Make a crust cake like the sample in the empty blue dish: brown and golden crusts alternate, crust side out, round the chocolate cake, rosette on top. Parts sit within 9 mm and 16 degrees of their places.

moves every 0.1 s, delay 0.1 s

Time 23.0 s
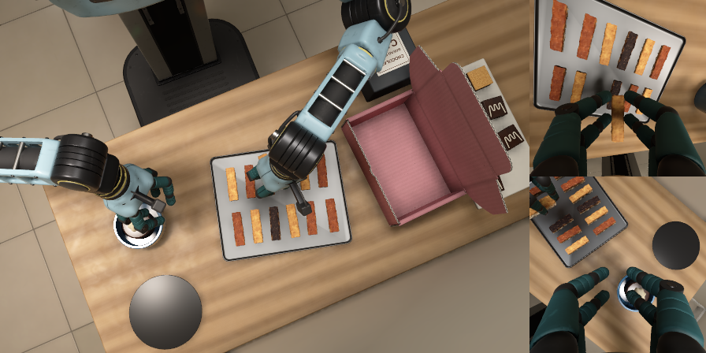C583 R452725270532593481460495409021t519482631i519519631m481519631r481481631e362695293 L503738282484599494411483458015t519516631i519484631m481484632r481517632e547703351

R529483527490457494500 L486485499518488511500m500502499e496479478
R529483527488458493500 L486485499519488510500e496477479
R530483527487458493500 L486485499519488510500m500502499e495477479
R530484527485459491500 L486486499519488510500e493478479
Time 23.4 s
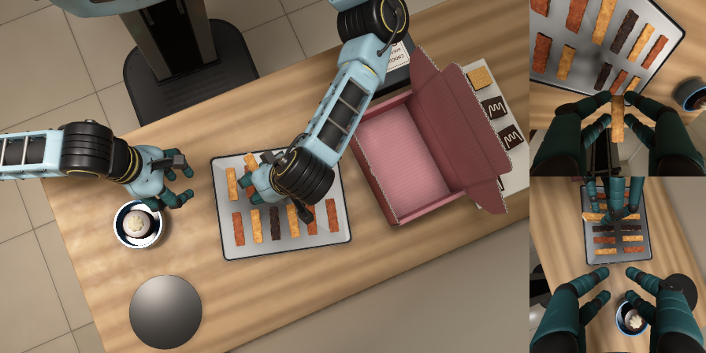C583 R463719279545589490510484402020t519482631i519518631m481518631r481482631e366696291 L497733282471595513421483441015t519516631i519484631m481484631r481517631e544697343

R530484526484459490500 L486486498520488509500r500497499e492478481
R529484526483461489500 L486486498520489508500e488481481
R527484525483464489500 L487486499519490507500e487483482
R521488520486472491500 L489489500515492506500r500497499e489488487
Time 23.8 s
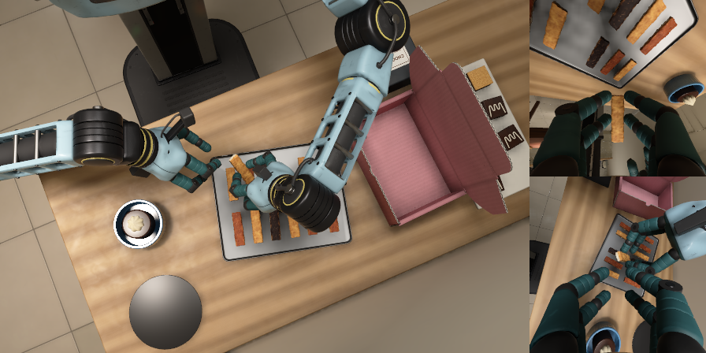C583 R474713287557582499552463423020t519481631i519518631m481518631r481482631e371696289 L492728281458586530431492428015t519516631i519484631m481484631r481516631e542689336

R514492514490481493500 L493492500510495504500m500503499
R507496508495490496500 L497496501505497502500
R503498504
hold
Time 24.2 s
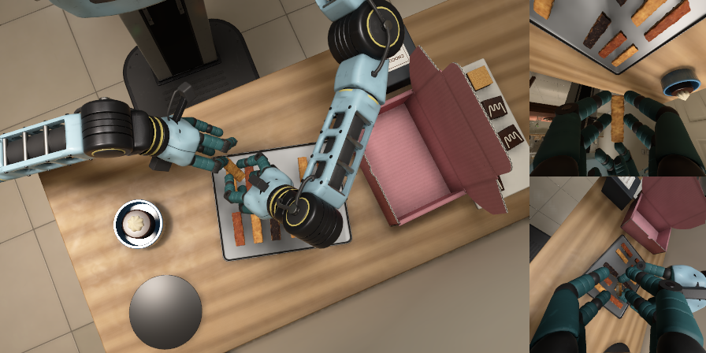C583 R480710293563577504566449445020t519482631i519518631m481518631r481482631e375696288 L489725281451578539437500422015t519516631i519484631m481484631r481516631e539686333

Lr500496499
R500499501500500500500
R500500501
R501502500
R503506499
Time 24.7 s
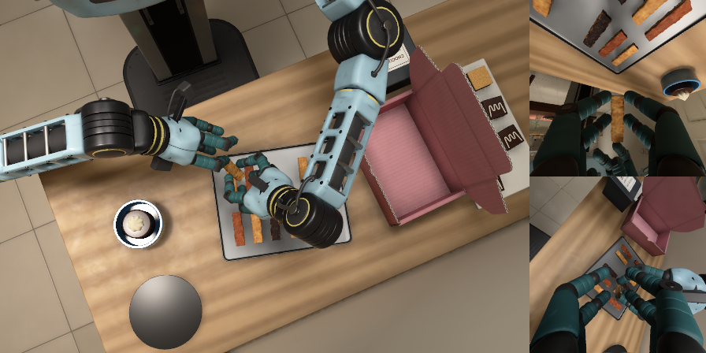C583 R480709293564577505567448446020t519482631i519518631m481518631r481482631e375696288 L489725281451578539438500422015t519516631i519484631m481484631r481516631e539686333

R505511497
R507515495t500505500i500495500m500495500r500505500 Lm500504499
R506512496
R504508498t500505500i500495500m500495500
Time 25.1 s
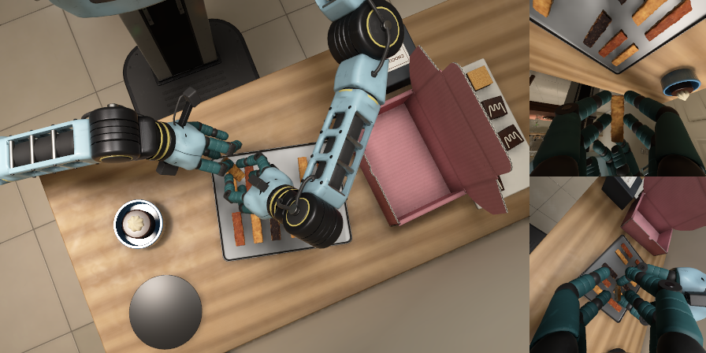C583 R482713291564577505567449446017t519484631i519516631m481516631r481484631e375697288 L489725281451578539438500422015t519516631i519484631m481484631r481516631e539686333

Rt500506500i500495500m500495500r500505500
Rt500505500i500495500m500495500r500505500
Rt500506500i500495500m500495500
Rt500506500i500495500m500500499r500499500
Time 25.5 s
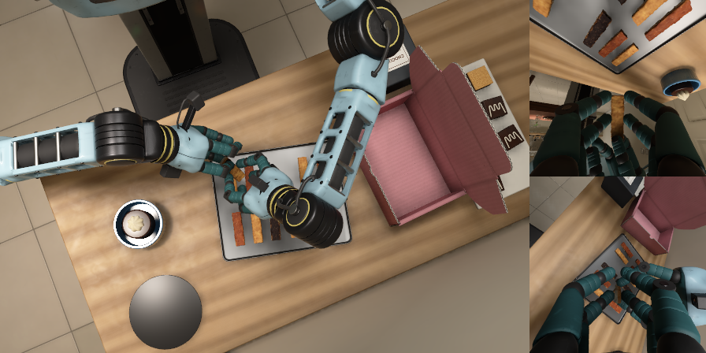C583 R483715291564577505567448446004t519490631i519511631m481512631r481488631e376698289 L489725281451578539438500422015t519516631i519484631m481484631r481516631e539686333

Rt500505500i500495500m500500499r500499500
Rt500501499i500498499m500496499r500504499
Rt500503498i500494497m500491497r500509497
Rt500502498i500496497m500493498r500508497
Rt500505498i500492496m500489496r500511496
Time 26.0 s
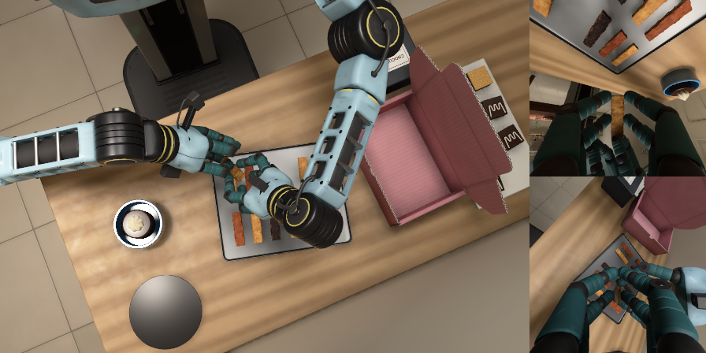C583 R483715291564577505567448446000t519494631i519507631m481511631r481488631e376698289 L489725281451578539438500422015t519516631i519484631m481484631r481516631e539686333

Rt500502499i500497499m500494498r500506498 Lt500506500i500494500m500498499r500503499
R500498501i500497499 L500498501t500507500i500493500m500495499r500505499
R499497502m500494498 Lm500494499r500506499
R498493503 L503497498i500496500m500495500r500505500
R495489504 L508498495
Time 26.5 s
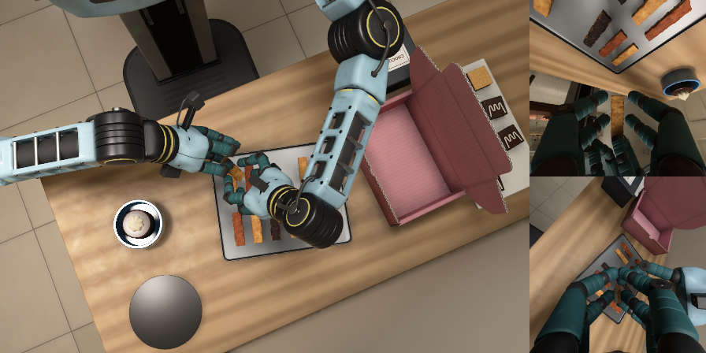C583 R483714291564577505567448446000t519494631i519507631m481511631r481488631e376698289 L489725281451578539438500422027t519522631i519479631m481480630r481520630e539686333

R491485504501502501500 L514499491499501499500m500498501r500502501
R486485500503505502500 L519502489495502498500
R477491488508515504500 L526506488487506496500
R467498475513526506500 L532510488479511493500t500499500i500501500m500501500r500499500
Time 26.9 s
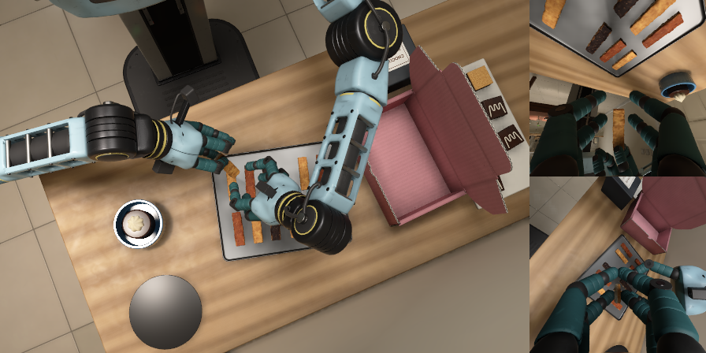C583 R480710292563577505566450444000t519494631i519507631m481511631r481488631e374696288 L493725278452579539437499423030t519523631i519477631m481477631r481523631e537684332

R458504464517535508500 L538512488473515489500t500496499i500506499m500506499r500494499
R453507458518540509500 L541513488470517486500t500499500i500501500m500501500r500499500
R451508456518542508500 L543514487469519484500
R451508455517544507500 L543514487469520483500
